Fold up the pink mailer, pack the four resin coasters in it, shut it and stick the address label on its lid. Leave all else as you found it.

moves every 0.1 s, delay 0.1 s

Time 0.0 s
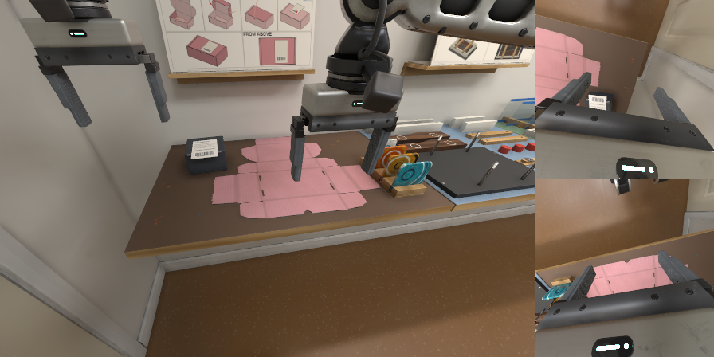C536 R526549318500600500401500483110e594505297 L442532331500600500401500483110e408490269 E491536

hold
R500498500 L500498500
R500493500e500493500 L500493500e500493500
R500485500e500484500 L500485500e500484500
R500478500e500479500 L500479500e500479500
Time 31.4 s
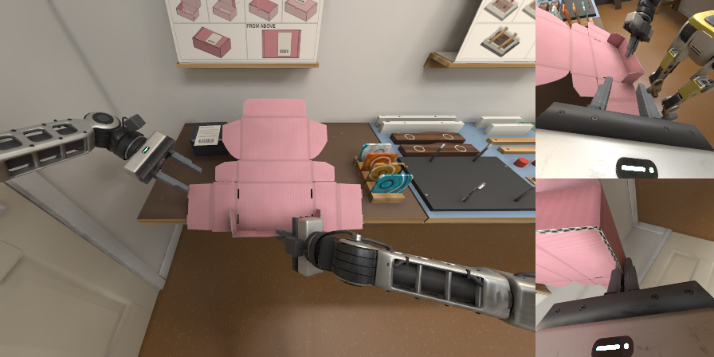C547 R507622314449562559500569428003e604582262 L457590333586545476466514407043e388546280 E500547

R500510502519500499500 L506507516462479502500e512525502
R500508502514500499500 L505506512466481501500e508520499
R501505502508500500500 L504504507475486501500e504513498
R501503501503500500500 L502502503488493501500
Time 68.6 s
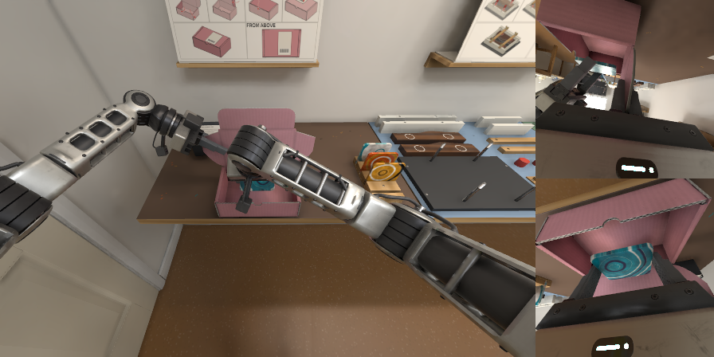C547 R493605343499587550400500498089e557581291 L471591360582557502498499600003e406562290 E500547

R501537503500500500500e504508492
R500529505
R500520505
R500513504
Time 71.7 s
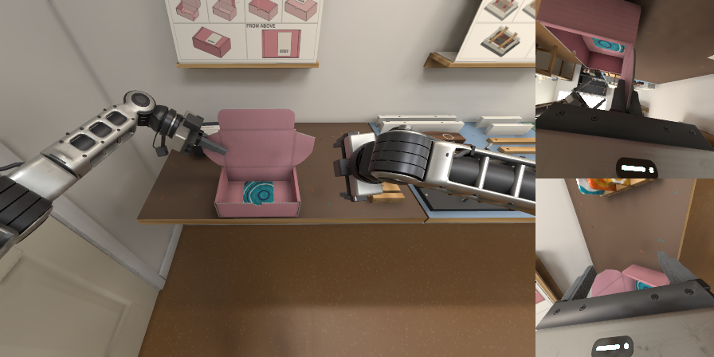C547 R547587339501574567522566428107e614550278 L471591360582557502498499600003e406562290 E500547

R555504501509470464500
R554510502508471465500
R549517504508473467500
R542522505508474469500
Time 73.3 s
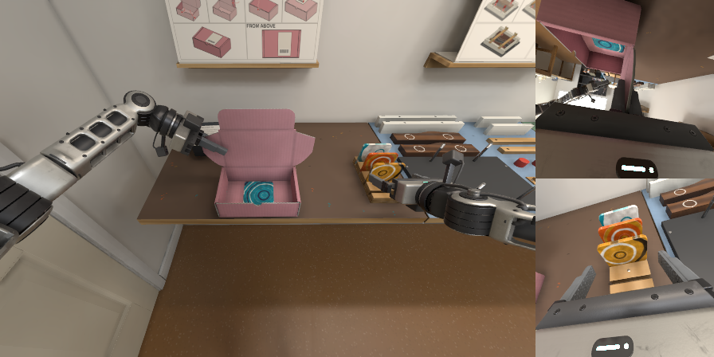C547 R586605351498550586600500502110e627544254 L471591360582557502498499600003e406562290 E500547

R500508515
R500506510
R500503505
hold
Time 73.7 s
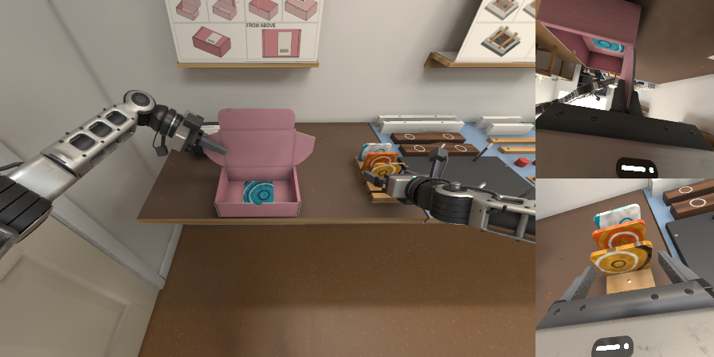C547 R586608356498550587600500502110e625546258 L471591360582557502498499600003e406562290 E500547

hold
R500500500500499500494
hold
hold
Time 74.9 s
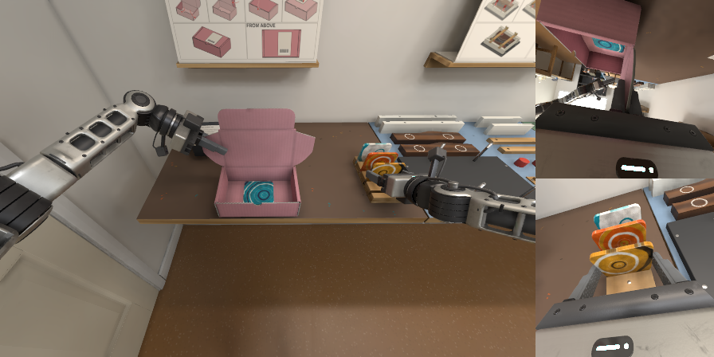C547 R586608357498550587600500503089e625546259 L471591360582557502498499600003e406562290 E500547

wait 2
R500492500
R500483500
R500474500
R499468499
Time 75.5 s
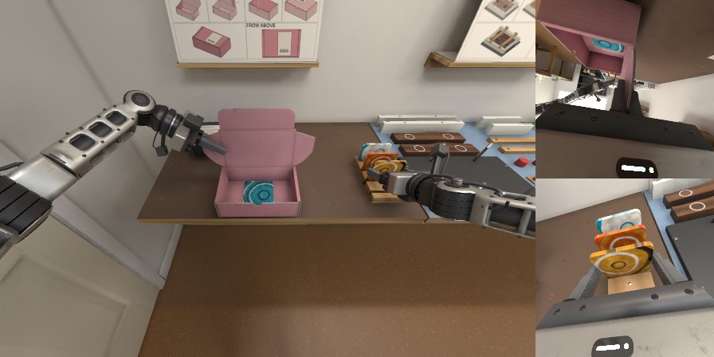C547 R586605357497550586600500503089e626544258 L471591360582557502498499600003e406562290 E500547

R495464494
R488464488500501502500
R475470483498509511500
R462477481495519521500
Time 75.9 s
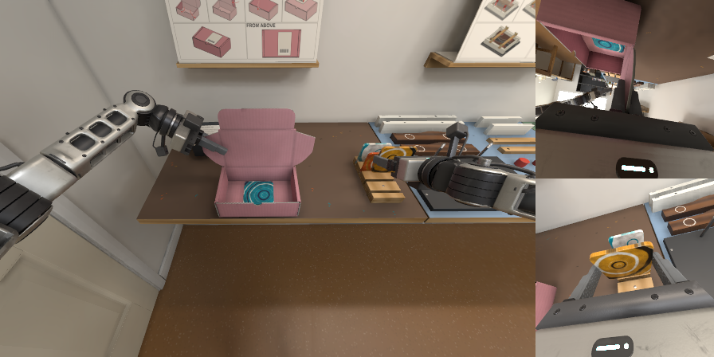C547 R583591354497550586600502502089e628539254 L471591360582557502498499600003e406562290 E500547

R453487480493525529500
R450495481492528533500
R449500483491530536500e478512545
R448502485491531537500
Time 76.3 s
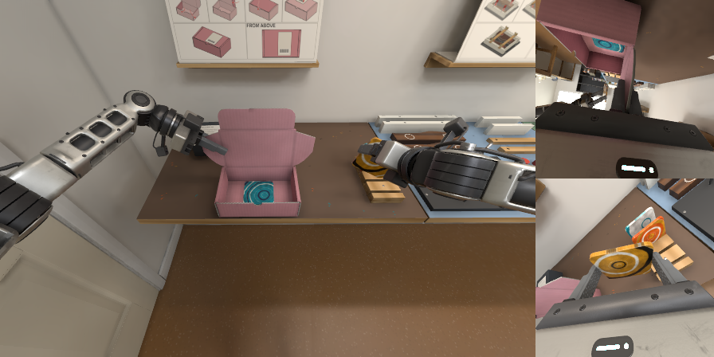C547 R565584346504559581587537468089e624542264 L471591360582557502498499600003e406562290 E500547

R448503488490533539500
R448504490490535540500
R447503494492537540500
R446504496493539538500
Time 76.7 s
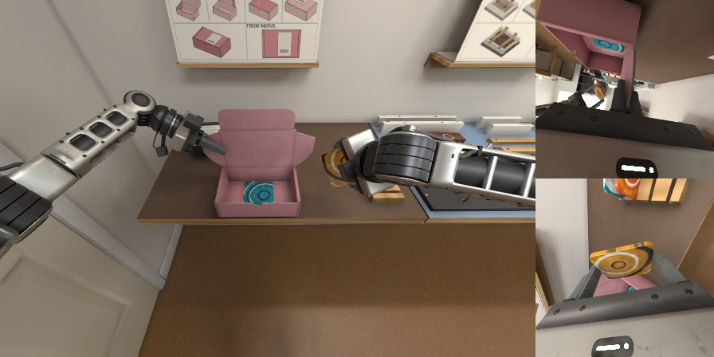C547 R543585340503572569531565430089e611550282 L471591360582557502498499600003e406562290 E500547

R446504499494541535500
R447505502495543533500
R447507504496543531500e439527518
R448510505496542529500e440524511
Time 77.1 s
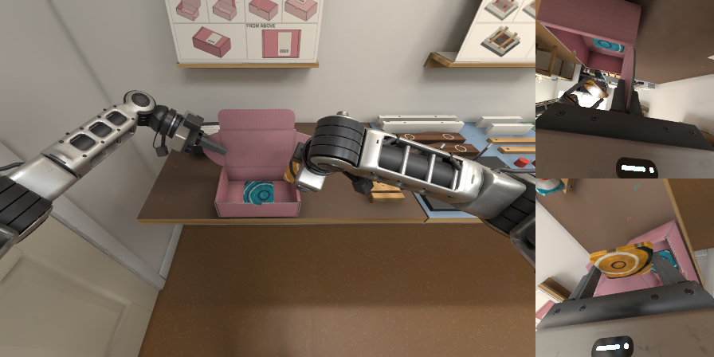C547 R521587339502580560453554430089e588563294 L471591360582557502498499600003e406562290 E500547

R451513506496540528500
R456517507496537527500
R465519507497533524500
R474521507498529520500
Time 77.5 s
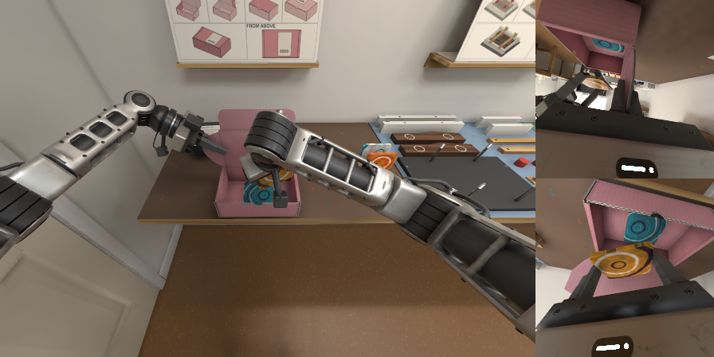C547 R500593341502585552406520471089e564573296 L471591360582557502498499600003e406562290 E500547

R486528505499517513500
R496536502500506505500
R501538502
R500534503e505508493
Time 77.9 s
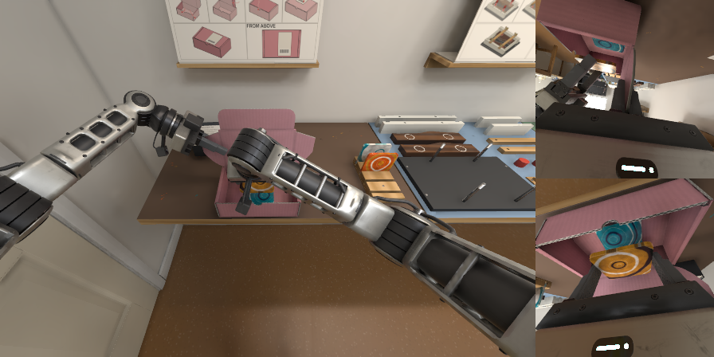C547 R493605343499587550400500499089e556581291 L471591360582557502498499600003e406562290 E500547

R500527505
R501520505
R501512504
R500507503
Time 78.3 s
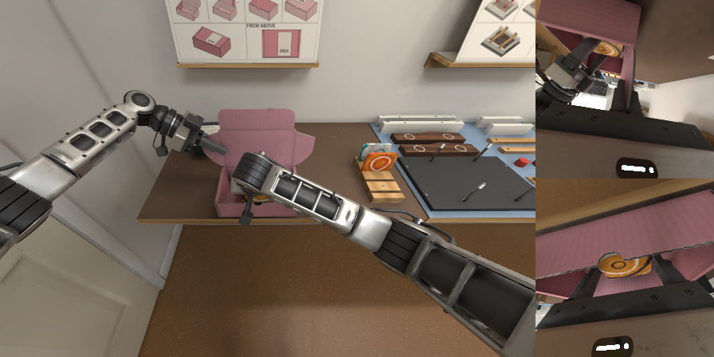C547 R493617345500587550400500498089e557583288 L471591360582557502498499600003e406562290 E500547

hold
hold
hold
R500501500500500500515
hold
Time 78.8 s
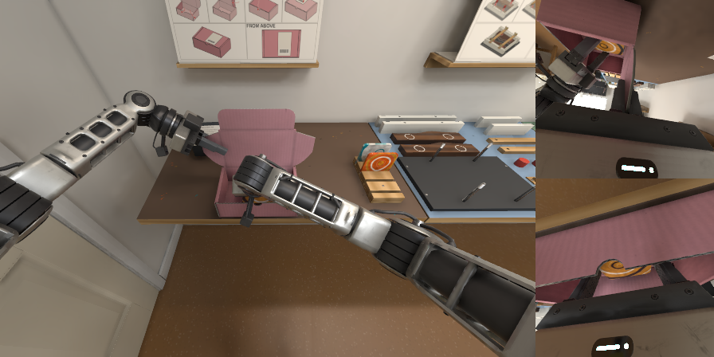C547 R493619346499586550400500498089e557584288 L471591360582557502498499600003e406562290 E500547

hold
hold
R500495499
R500487496
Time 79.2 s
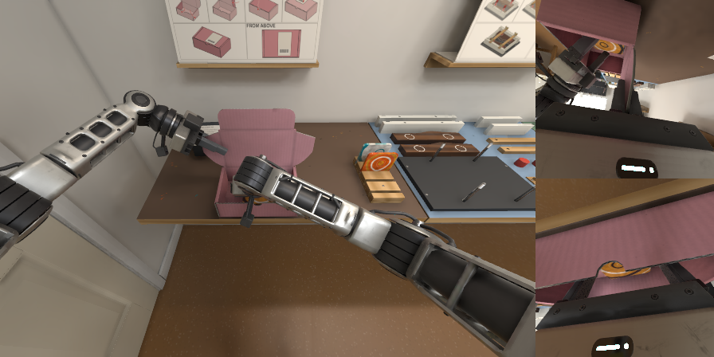C547 R493619346499586550400500498104e558584288 L471591360582557502498499600003e406562290 E500547

R500475494
R500463494
R502456495500494496500
R507456495501484489500
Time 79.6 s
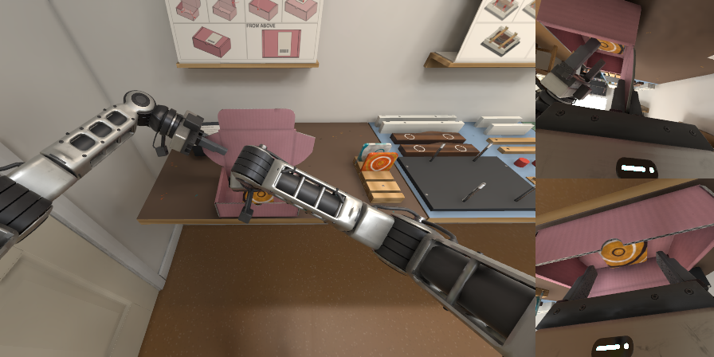C547 R493609344499586550400500498104e557582290 L471591360582557502498499600003e406562290 E500547

R518461494503476482500e519475518
R533468493503471479500
R546478495503468477500
R553488496504465475500
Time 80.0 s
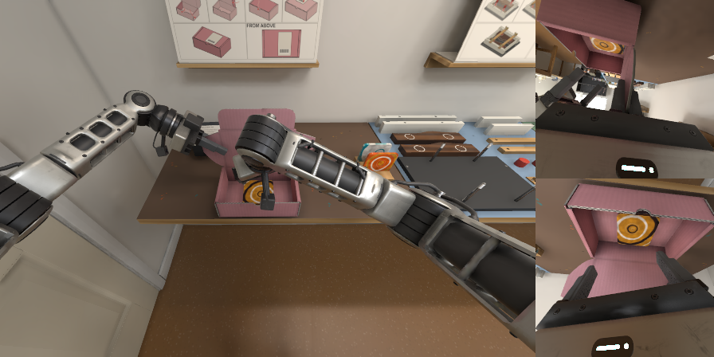C547 R500592341502584554408523468104e565572297 L471591360582557502498499600003e406562290 E500547

R556494497504463474503
R557497497504462473500
R556498499504461472500
R556499500504460471500
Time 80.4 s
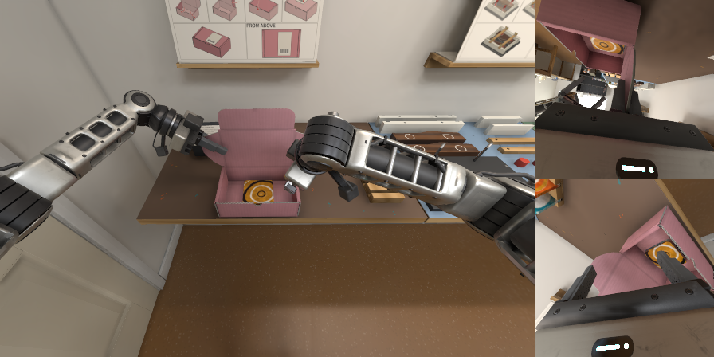C547 R524588340502580561452554431107e591563293 L471591360582557502498499600003e406562290 E500547

R556499503505462469500
R556499506507465466500
R555500510508468463503
R554500514509469463500
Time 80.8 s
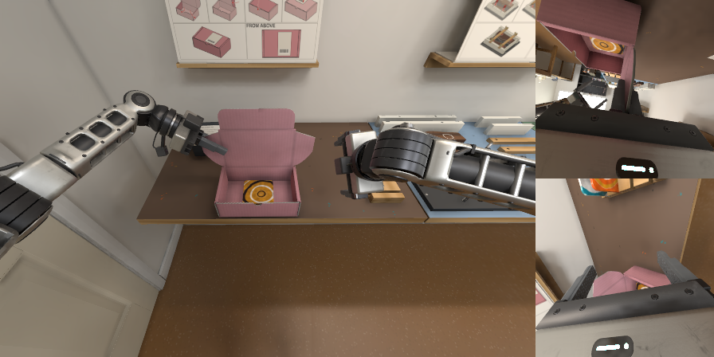C547 R548587341501573568522566428107e614551278 L471591360582557502498499600003e406562290 E500547

R552504517509470464500
R551510518508471465500
R547517516508472467500
R542522513508474469500
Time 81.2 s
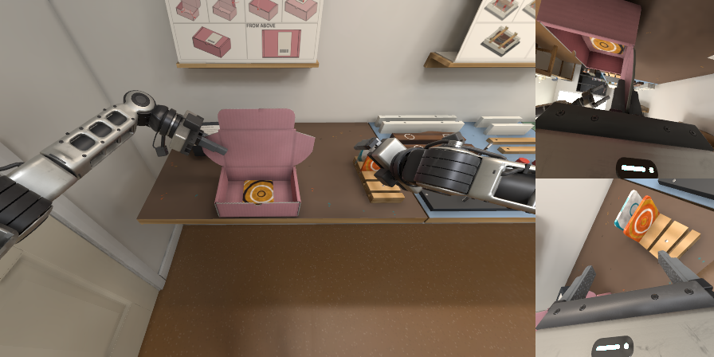C547 R570589348505562579579546459110e624544262 L471591360582557502498499600003e406562290 E500547

R533523508507476471500
R523519505506478473500
R514513503504483481500
R506506501502492491500
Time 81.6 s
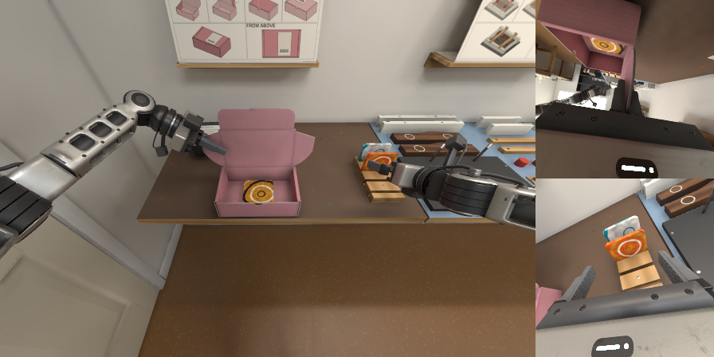C547 R585598352500552586600508496110e627542254 L471591360582557502498499600003e406562290 E500547

hold
hold
hold
R499504508
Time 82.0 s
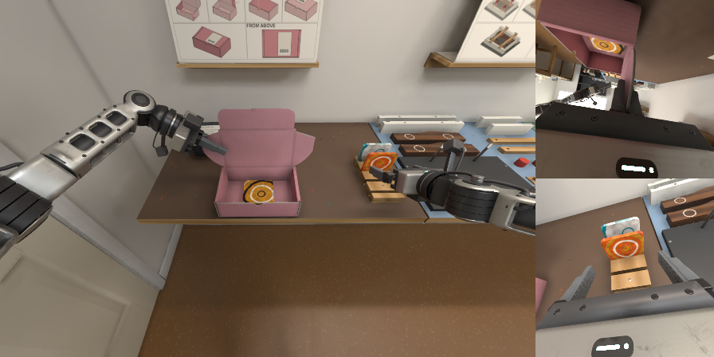C547 R586600352497550587600500503110e628542253 L471591360582557502498499600003e406562290 E500547

R499509516
R500512522e493508519
R500513524e492507521
R500513523
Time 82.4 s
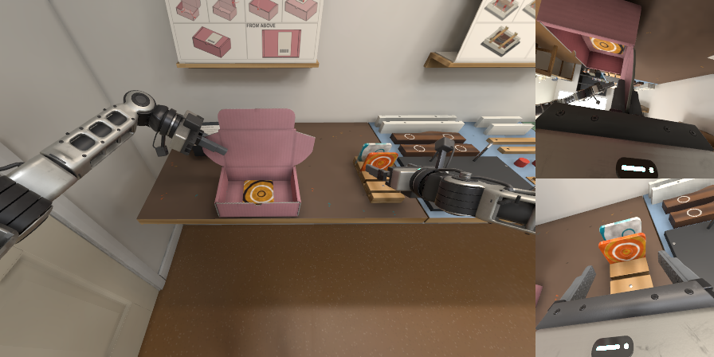C547 R586603359497550587600500503110e625545260 L471591360582557502498499600003e406562290 E500547

R500512520500499500500
R500509515
R500506510
R499503505
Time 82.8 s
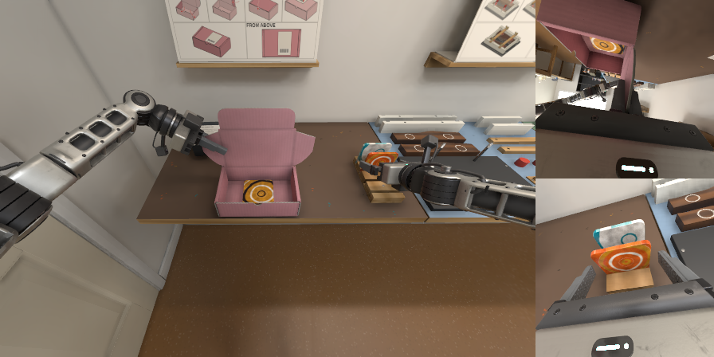C547 R586608367496550586600500504110e622548265 L471591360582557502498499600003e406562290 E500547

hold
hold
R501499500500500500494
hold
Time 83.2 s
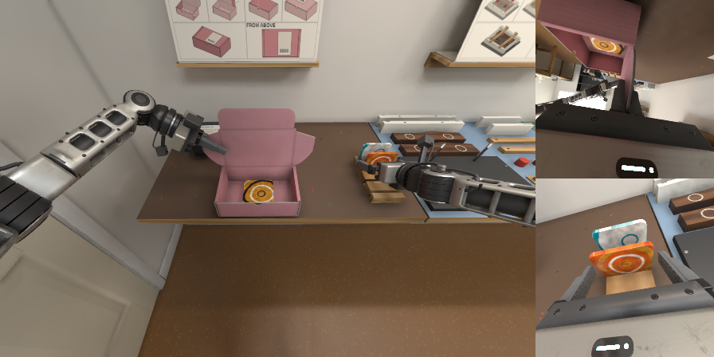C547 R586608368497550586600500504110e622548266 L471591360582557502498499600003e406562290 E500547

R500500500
hold
R500500500500500500460
R500500500500500500460
